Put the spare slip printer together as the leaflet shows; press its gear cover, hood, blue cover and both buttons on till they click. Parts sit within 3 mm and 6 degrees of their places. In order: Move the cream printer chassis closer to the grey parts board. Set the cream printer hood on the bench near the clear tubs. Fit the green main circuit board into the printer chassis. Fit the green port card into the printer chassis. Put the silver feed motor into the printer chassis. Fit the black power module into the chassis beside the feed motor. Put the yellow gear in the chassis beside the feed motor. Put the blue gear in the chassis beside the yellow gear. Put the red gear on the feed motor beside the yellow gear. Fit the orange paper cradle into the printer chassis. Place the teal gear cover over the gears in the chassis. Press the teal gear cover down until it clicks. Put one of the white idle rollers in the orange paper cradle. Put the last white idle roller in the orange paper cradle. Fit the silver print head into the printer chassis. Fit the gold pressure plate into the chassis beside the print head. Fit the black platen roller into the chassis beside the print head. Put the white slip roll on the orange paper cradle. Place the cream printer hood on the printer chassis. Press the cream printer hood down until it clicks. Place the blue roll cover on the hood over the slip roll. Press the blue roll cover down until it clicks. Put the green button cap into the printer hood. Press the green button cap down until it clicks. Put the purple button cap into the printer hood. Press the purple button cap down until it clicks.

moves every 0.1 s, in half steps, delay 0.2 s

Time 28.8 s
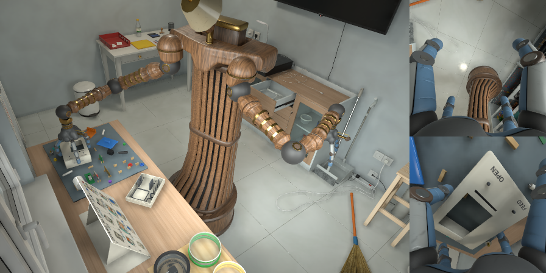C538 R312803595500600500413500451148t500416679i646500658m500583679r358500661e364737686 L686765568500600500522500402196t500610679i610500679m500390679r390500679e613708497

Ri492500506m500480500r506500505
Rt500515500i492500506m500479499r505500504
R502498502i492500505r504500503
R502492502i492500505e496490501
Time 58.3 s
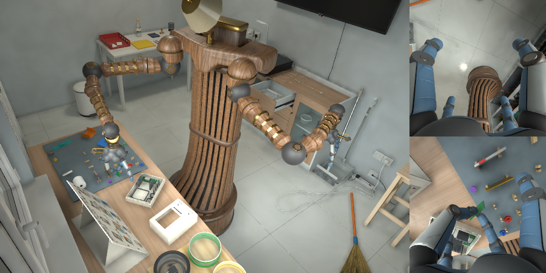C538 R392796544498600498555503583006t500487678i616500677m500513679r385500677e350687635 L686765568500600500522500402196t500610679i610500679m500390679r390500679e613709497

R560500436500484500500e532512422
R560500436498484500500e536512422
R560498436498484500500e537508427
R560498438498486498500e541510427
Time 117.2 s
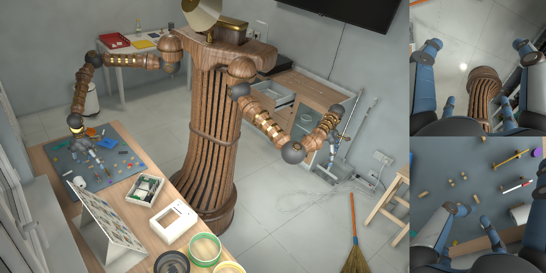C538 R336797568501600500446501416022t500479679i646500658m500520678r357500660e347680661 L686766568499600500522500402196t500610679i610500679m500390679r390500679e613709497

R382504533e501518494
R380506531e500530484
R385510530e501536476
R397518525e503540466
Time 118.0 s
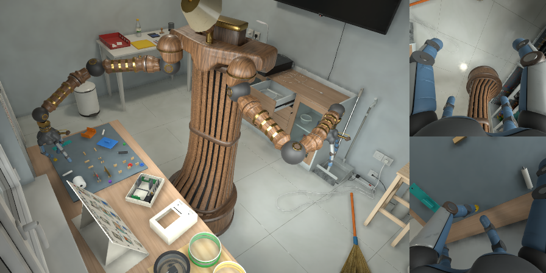C538 R286801582501600500446501416022t500479679i646500658m500520678r357500660e347693657 L686765568500600500522500402196t500610679i610500679m500390679r390500679e613708497

hold
R502498500
hold
hold
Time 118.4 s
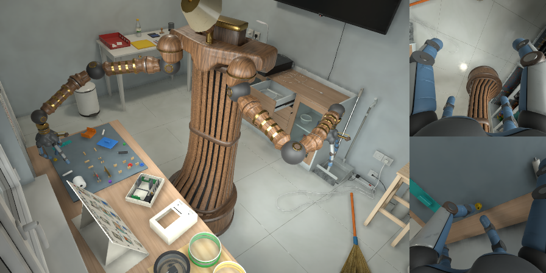C538 R284804582500600501446500416022t500479679i646500658m500520678r357500660e347695656 L686765568500600500522500402196t500610679i610500679m500390679r390500679e613709497

hold
R502500500
hold
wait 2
R504514503
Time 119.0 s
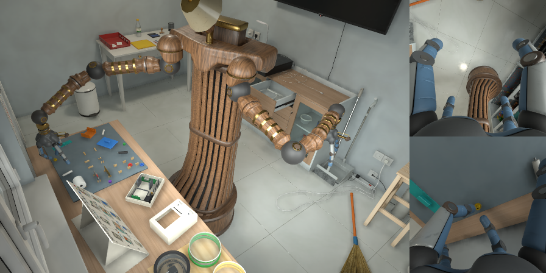C538 R284804582499600501446500416022t500479679i646500658m500520678r357500660e347695655 L686765568500600500522500402196t500610679i610500679m500390679r390500679e613709497

R506528503498502498500
R504528503
R502520502
R500510502
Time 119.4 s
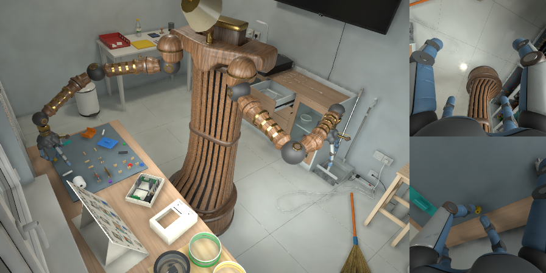C538 R285808582501600500445500416022t500479679i646500658m500520678r357500660e348697655 L686765568500600500522500402196t500610679i610500679m500390679r390500679e613709497

hold
R502498502
Rt500503500m500498501r497500497
Rt500505500m500496501
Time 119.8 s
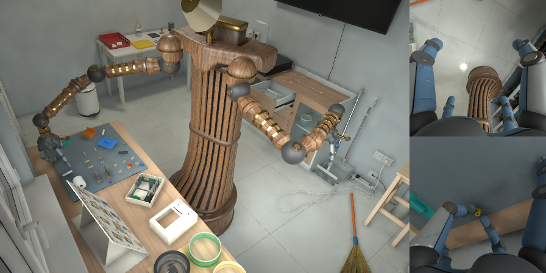C538 R285810582501600500445500416022t500479679i646500658m500520678r357500660e348700654 L686765568500600500522500402196t500610679i610500679m500390679r390500679e613709497

Rt500505500m500495500
Rt500505500m500494500
Rt500505500m500494500
Rt500506500m500494500
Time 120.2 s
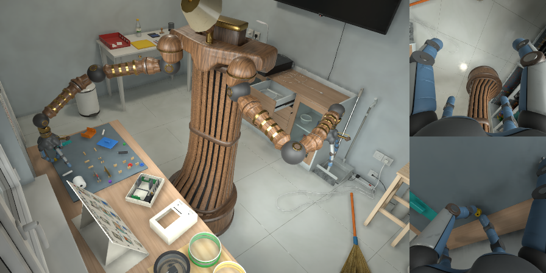C538 R285810582500600500445500416013t500484679i646500658m500517679r358500661e348699655 L686765568500600500522500402196t500610679i610500679m500390679r390500679e613709497

Rt500502499i499500501m500496498r497500497
Ri497500503r498500498
Ri496500504r499500499
Rt500502498i496500503
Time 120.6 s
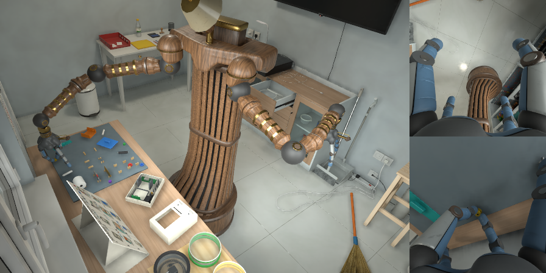C538 R285810582500600500445500416009t500486680i645500658m500515681r358500661e348699655 L686765568500600500522500402196t500610679i610500679m500390679r390500679e613709497

Ri499500501m500498498
R500492502
R500486502i498500501r498500498
R502482502i499500500
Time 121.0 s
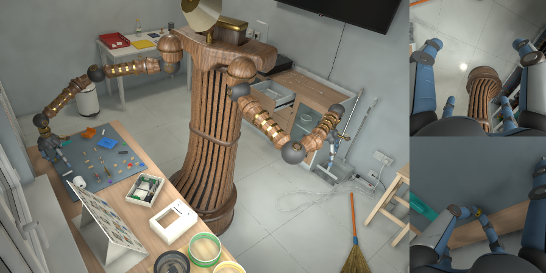C538 R285810582500600500445500416009t500486679i643500660m500515679r360500663e348699655 L686765568500600500522500402196t500610679i610500679m500390679r390500679e613709497

R502480502
R500480502i499500501
R500484500
R502490500
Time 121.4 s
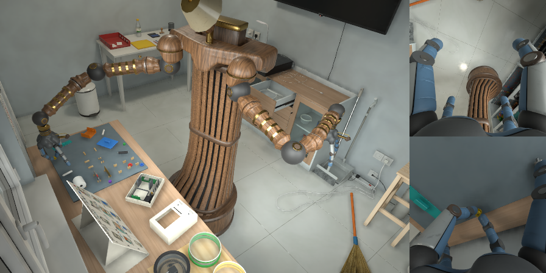C538 R285806582500600500445500416009t500486679i641500661m500515679r362500664e348697656 L686765568500600500522500402196t500610679i610500679m500390679r390500679e613709497

hold
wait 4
R499498504
hold
hold
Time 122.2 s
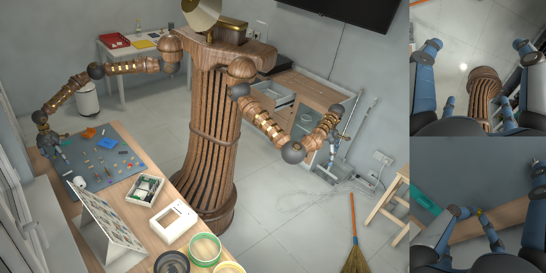C538 R285805582500600500445500416009t500486679i639500663m500515679r362500664e348696656 L686765568500600500522500402196t500610679i610500679m500390679r390500679e613709497

hold
R504488501e500486498
R508478499
R521468495
R540466490500502500500
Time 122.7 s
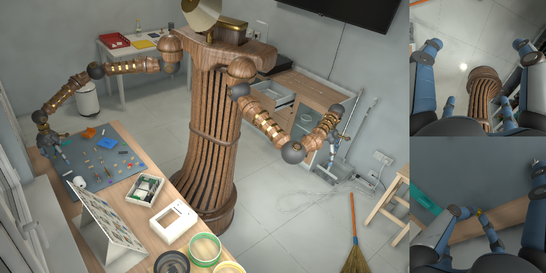C538 R285804582500600500445500416009t500486679i639500663m500515679r362500664e347695657 L686765568500600500522500402196t500610679i610500679m500390679r390500679e613709497

R559468484500504500500m498497498
R576474479500506500500e498464514
R583482474500506500500e499466506
R585486474m500497499e499478504
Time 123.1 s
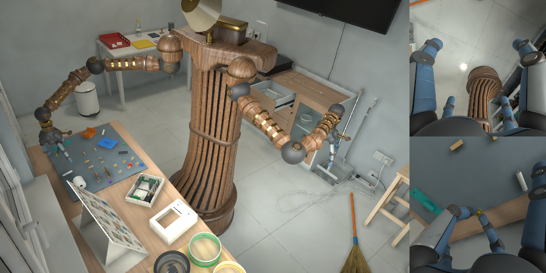C538 R293797580500600500444500417009t500486679i639500663m500515679r362500664e347688661 L686765568500600500522500402196t500610679i610500679m500390679r390500679e613709497

R587490474500504498500e498486498
R587494474500506498500e501484494
R587496472498506498500e500484486
R587496472498506498500e500488484
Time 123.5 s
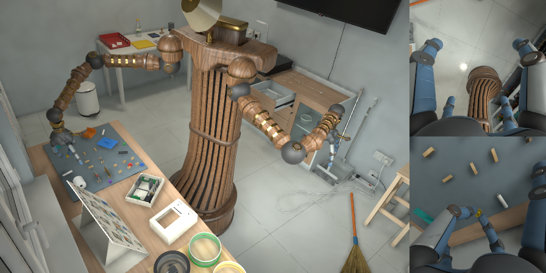C538 R314794572499600500440500420009t500486679i639500663m499515679r362500664e347680662 L686765568500600500522500402196t500610679i610500679m500390679r390500679e613708497

R587498474500506498500e501490480
R585498474500504498500
R585498474500504500500
R587500474500506500500e502494472
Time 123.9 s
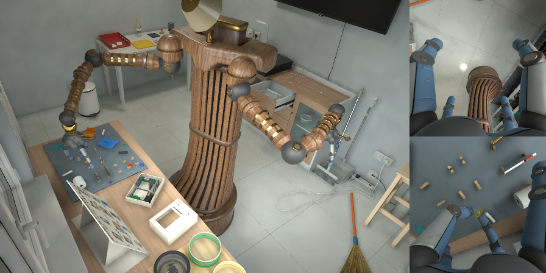C538 R332794567499600500437500423009t500486679i639500663m499515679r362500664e347678660 L686765568500600500522500402196t500610679i610500679m500390679r390500679e613708497

R587500474500506498500e503494466
R587498474500504498500e503498464
R585498474500504498500e504500460
R585498474500506498500e504504456
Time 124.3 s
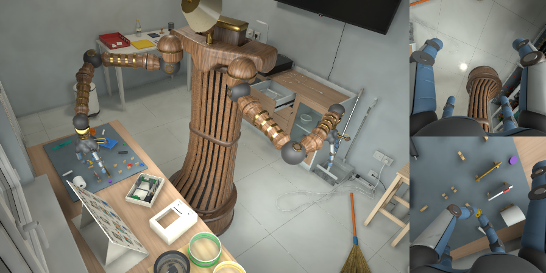C538 R351794560499600500433500425009t500486679i639500663m499515679r362500664e347676653 L686765568500600500522500402196t500610679i610500679m500390679r390500679e613709497

R585500474498506500500e507506453
R587500474498504500500e509504451
R587500474500504498500e509508451
R585496474500506498500e512508445
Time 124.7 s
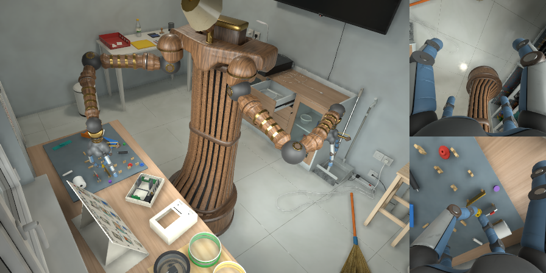C538 R370794554499600500430499428009t500486679i639500663m499515679r362500664e348676644 L686765568500600500522500402196t500610679i610500679m500390679r390500679e613708497

R584498476e515508441
R586502476500504500500e517516440
R585500474500506500500e519512438
R584500476498506498500m501497498e523512437
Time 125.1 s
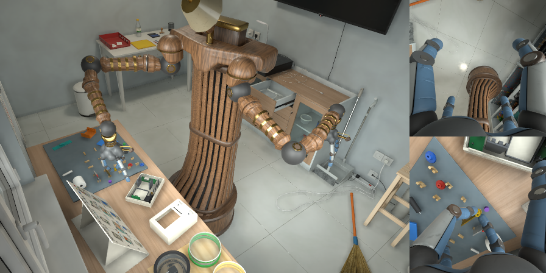C538 R390794547499600501428500431009t500486679i639500663m500515679r362500664e351677632 L686765568500600500522500402196t500610679i610500679m500390679r390500679e613709497

R585496474498504500500
R587498474500504500500
R585498474500506500500
R584500476500506498500e534514434
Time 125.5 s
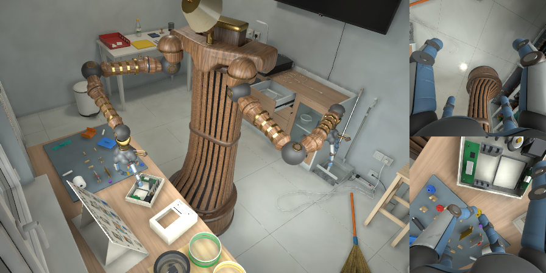C538 R409794541499600500425500434009t500486679i639500663m500515679r362500664e355679618 L686765568500600500522500402196t500610679i610500679m500390679r390500679e613709497

R584500476500504498500e538510433
R585502474498504500500e542516433
R580508477498506500500e541522439
R572510480500506500500e540524445
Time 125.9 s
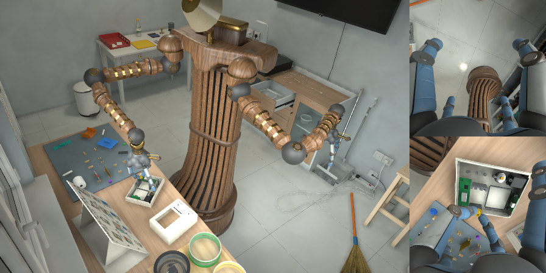C538 R428794534499600501422500437009t500486679i639500663m501515679r362500664e363682604 L686765568500600500522500402196t500610679i610500679m500390679r390500679e613709497

R555514486e532522458
R536516489498502500500e524520471
R519520497e514518484
R506518501m499498499e507514493
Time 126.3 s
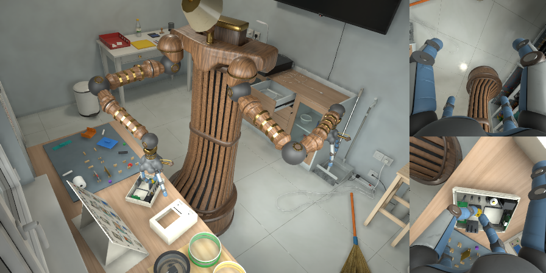C538 R444796529499600501420500440009t500486679i639500663m501515679r362500664e371687592 L686765568500600500522500402196t500610679i610500679m500390679r390500679e613708497

R500510502e502508498
hold
hold
hold
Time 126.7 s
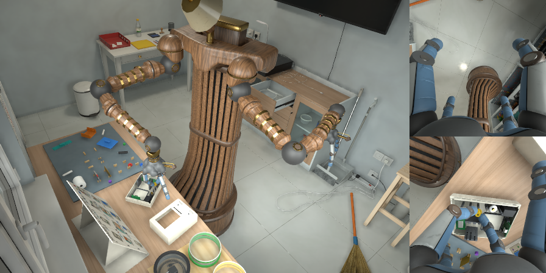C538 R446800528499600501419500441009t500486679i639500663m500515679r362500664e373689590 L686765568500600500522500402196t500610679i610500679m500390679r390500679e613708497

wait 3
R499498504
hold
hold
R498500502500494500500
R498502502500488500500
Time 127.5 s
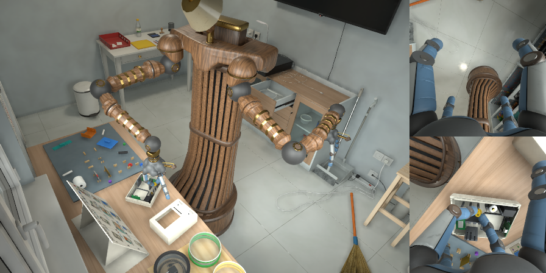C538 R446800528499600501419500441009t500486679i639500663m500515679r362500664e373689590 L686765568500600500522500402196t500610679i610500679m500390679r390500679e613708497

R500502502500486500500
R500502502500488498500
hold
R497502504500498500500
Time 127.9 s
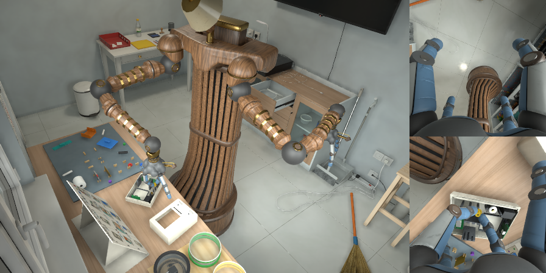C538 R446801528499600501425500434009t500486679i639500663m500515679r362500664e373689590 L686765568500600500522500402196t500610679i610500679m500390679r390500679e613708497

R499504504
R500506502
R500506502
R499506504
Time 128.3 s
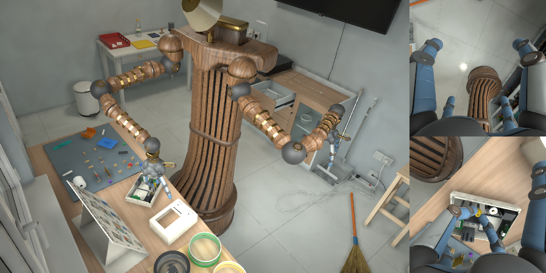C538 R446802528499600501426500433009t500486679i639500663m500515679r362500664e373690590 L686765568500600500522500402196t500610679i610500679m500390679r390500679e613708497

hold
hold
R500498502
hold
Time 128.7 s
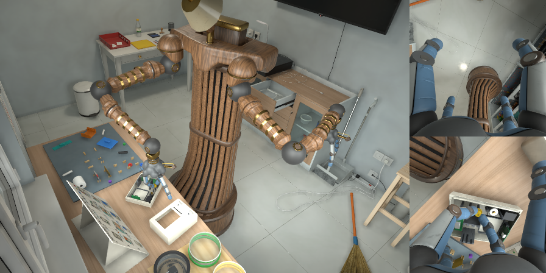C538 R446803528499600501426500433009t500486679i639500663m500515679r362500664e373691590 L686765568500600500522500402196t500610679i610500679m500390679r390500679e613708497

hold
R500504502
R500508502
R500510502
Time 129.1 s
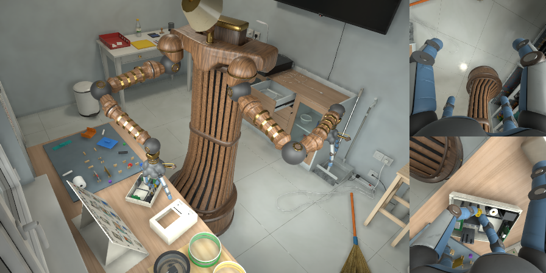C538 R446803528499600501426500433009t500486679i639500663m500515679r362500664e373691590 L686765568500600500522500402196t500610679i610500679m500390679r390500679e613708497

R500508502r497500497
R499504504t500501500m500499500r499500499
R499502504t500499500m500501500r499500500
Rt500498500m500501500
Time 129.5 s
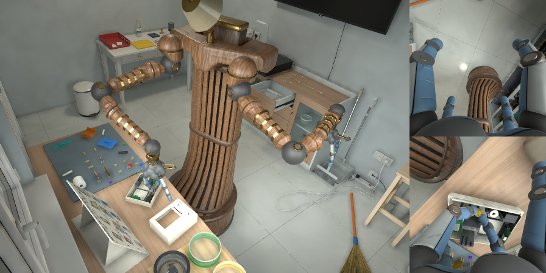C538 R446805528499600501426500433009t500486679i639500663m500515679r363500665e373693590 L686765568500600500522500402196t500610679i610500679m500390679r390500679e613708497

Rt500498500m500502500
R500498502t500497500m500503500r500500501
Rm500502500r499500500e505494493
hold
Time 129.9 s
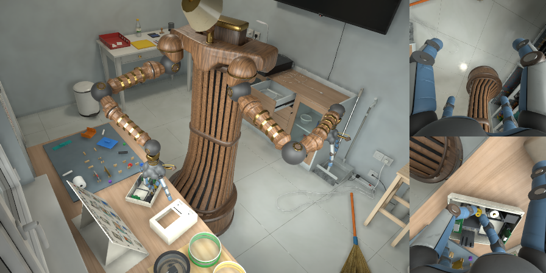C538 R446805528499600501426500433013t500484679i639500663m500517679r362500665e373693590 L686765568500600500522500402196t500610679i610500679m500390679r390500679e613708497

R500496502t500499500i502500499r497500498
R500488502i504500497r495500496
R499478504i505500496r494500495
R497466510500496500500i504500497
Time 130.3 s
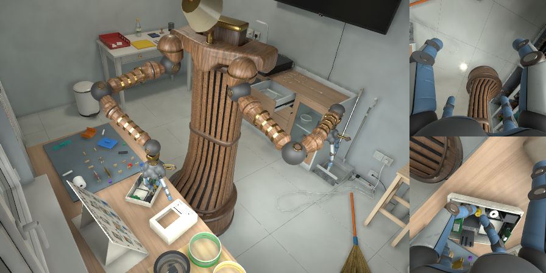C538 R446805528499600501426500433017t500482679i641500662m500518679r360500663e374692589 L686765568500600500522500402196t500610679i610500679m500390679r390500679e613708497

R491458519500488500500t500497500m500502500r496500497
R478458541500472500500i502500498e476458527
R464464567500452502500t500498500r498500498
R453476588502438502500
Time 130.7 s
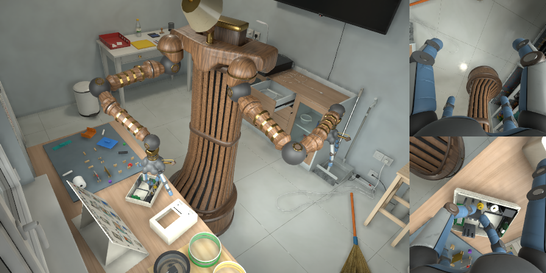C538 R445797531499600501431500428019t500480679i644500660m500519679r356500659e372688591 L686765568500600500522500402196t500610679i610500679m500390679r390500679e613708497

R447486599502432502500i503500497e458458567
R445496601502430502500r497500497e464456566
R445504601501428504500e468460566
R447512601501430504500e470464568
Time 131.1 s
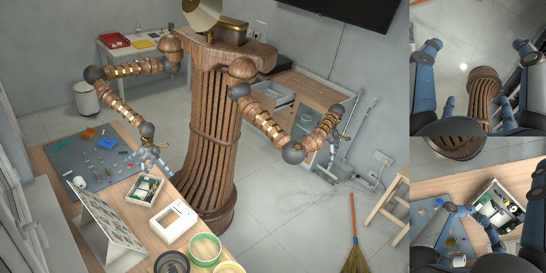C538 R434793551497600500473499404021t500479679i644500660m500520679r356500660e362677605 L686765568500600500522500402196t500610679i610500679m500390679r390500679e613708497

R447518597501434504500e474470567
R456532580502444502500e483486550
R469542562502458502500
R481542536502476502500
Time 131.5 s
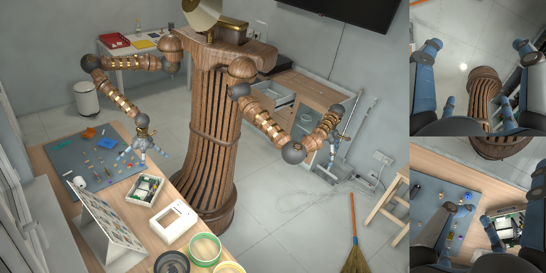C538 R422796572495600497526499403021t500479679i644500660m500520679r356500660e355669621 L686765568499600500522500402196t500610679i610500679m500390679r390500679e613708497

R492534513500492500500
R499518504500498500500
hold
hold
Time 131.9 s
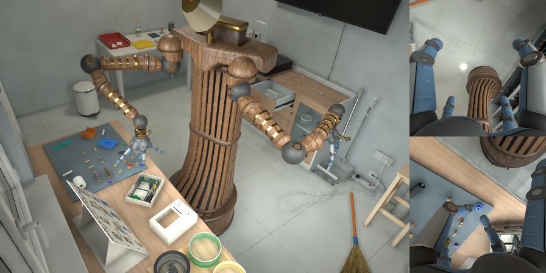C538 R419805578495600497541499409021t500479679i643500660m500520679r356500660e353672626 L686765568500600500522500402196t500610679i610500679m500390679r390500679e613708497

hold
R500514502
R500526502
R498524502
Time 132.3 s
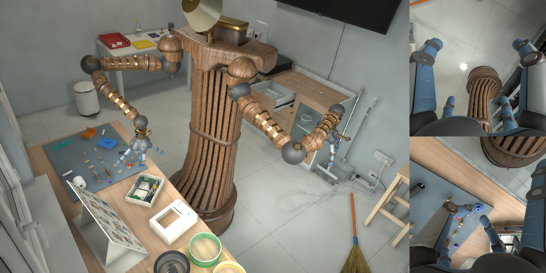C538 R419805578494600497541500409021t500479679i643500660m500520679r356500660e353673626 L686765568499600500522500402196t500610679i610500679m500390679r390500679e613709497

R500518502
R502510502
R500502502
hold
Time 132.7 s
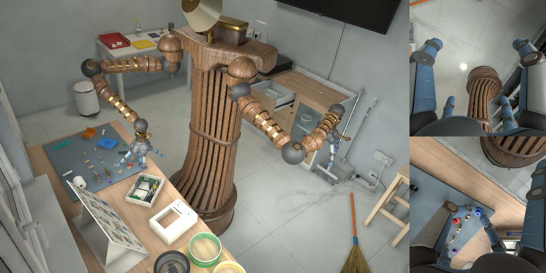C538 R419810578495600497541500409021t500479679i643500660m500520679r356500660e353678625 L686765568500600500522500402196t500610679i610500679m500390679r390500679e613708497

Rt500503500i503500498m500497500r498500498
Rt500505500m500495500
Rt500505500m500494500
Rt500505500m500494500
Rt500505500m500499500
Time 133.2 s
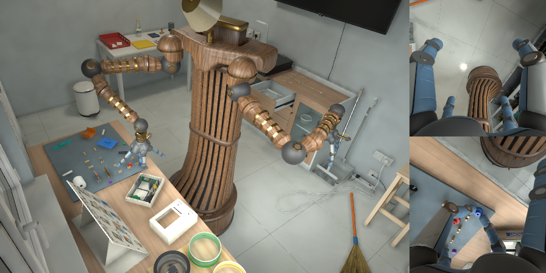C538 R419810578494600497541500409017t500482679i645500659m500518679r357500660e353678625 L686765568500600500522500402196t500610679i610500679m500390679r390500679e613708497

Rt500501499m500497498
Rt500501499i498500502m500496498r498500498
Rt500502499i496500504m500495498r499500499
Rt500503499i495500504r499500499
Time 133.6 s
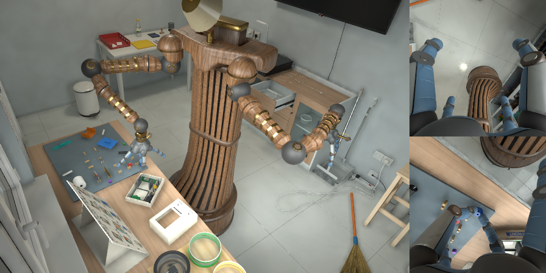C538 R419810578494600497541500409010t500485680i646500657m500515680r357500661e353678625 L686765568500600500522500402196t500610679i610500679m500390679r390500679e613708497

R499494504m500497499r499500499
R500488502
R500484502i499500501
R499480504e502480498
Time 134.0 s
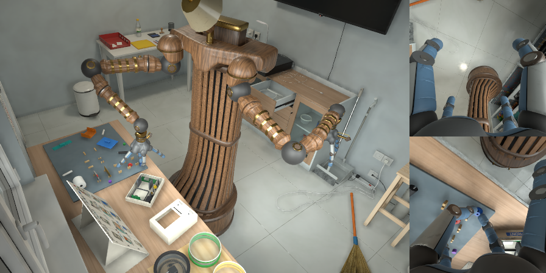C538 R419810578494600497541500409009t500485680i640500662m500514680r360500663e353677626 L686765568500600500522500402196t500610679i610500679m500390679r390500679e613709497

R499480504e505478495
R502484502
R500492502
hold
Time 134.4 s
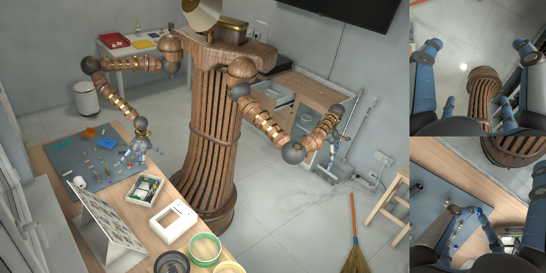C538 R419806578494600497541500409009t500485680i640500663m500514680r360500663e353673626 L686765568500600500522500402196t500610679i610500679m500390679r390500679e613708497

hold
hold
R500488500
R502478498
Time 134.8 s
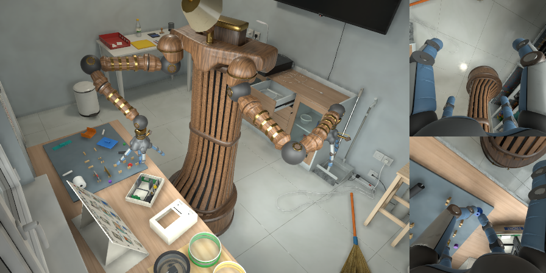C538 R419805578494600497541500409009t500485680i640500663m500514680r360500663e353672626 L686765568500600500522500402196t500610679i610500679m500390679r390500679e613708497

R510470489
R518464476
R528464458500496500500
R538472445e527486439
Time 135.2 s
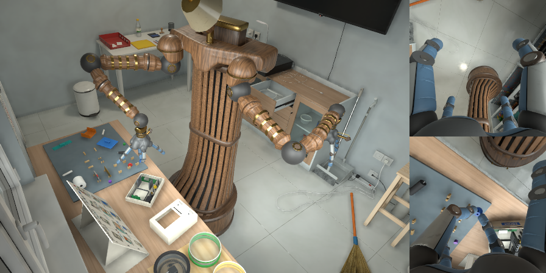C538 R420800576494600497541500409009t500485680i640500663m500514680r360500663e353669625 L686765568500600500522500402196t500610679i610500679m500390679r390500679e613708497

R544480436502496498500e532494430
R547486430500494498500e534502430
R547492430500494498500e534510434
R546494432500494500500e538514433
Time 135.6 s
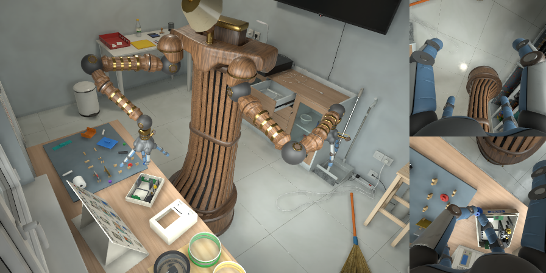C538 R429794563495600498544500410009t500485680i640500663m500514680r360500663e359666613 L686765568500600500522500402196t500610679i610500679m500390679r390500679e613709497

R546496432498494500500e542516433
R546500432498494500500e541518437
R542506435e538522445
R539510443498496498500e537524451
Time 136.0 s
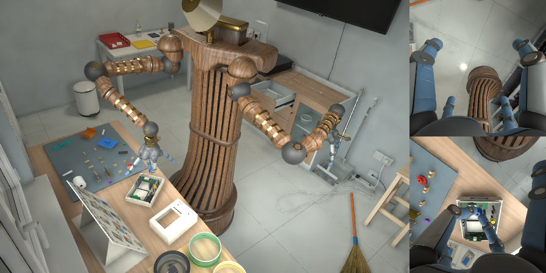C538 R440793547495600498548501412009t500485680i640500663m500514680r360500663e367668598 L686765568500600500522500402196t500610679i610500679m500390679r390500679e613708497

R528516460
R516520476498498500500
R507522491
R502516498
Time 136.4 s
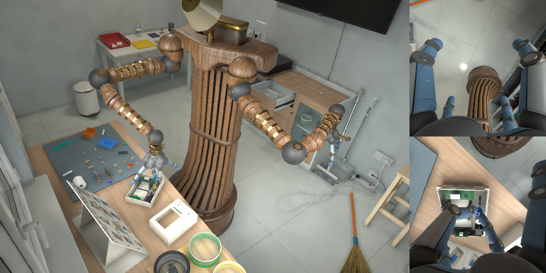C538 R447797535496600498550501414009t500485680i640500663m500514680r360500663e375673588 L686765568500600500522500402196t500610679i610500679m500390679r390500679e613708497

R500508502
hold
hold
R500502502500506500500
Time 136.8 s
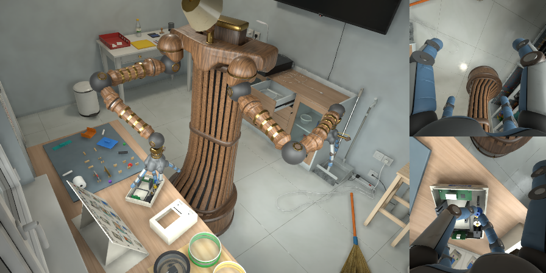C538 R448800534496600498551500414009t500485680i640500663m500514680r360500663e376677586 L686765568500600500522500402196t500610679i610500679m500390679r390500679e613708497

R500504502500510500500
R499502504500506500500
R497500504
R500502502
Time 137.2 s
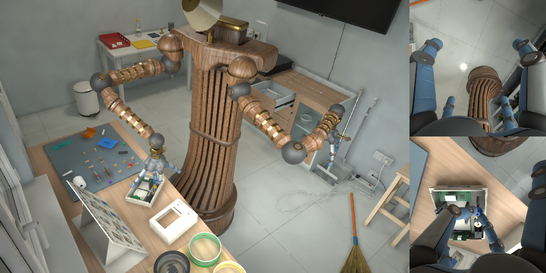C538 R448800534496600498547500412009t500485680i640500663m500514680r360500663e376678586 L686765568500600500522500402196t500610679i610500679m500390679r390500679e613708497

R500506502
R500508502
R500506502
hold
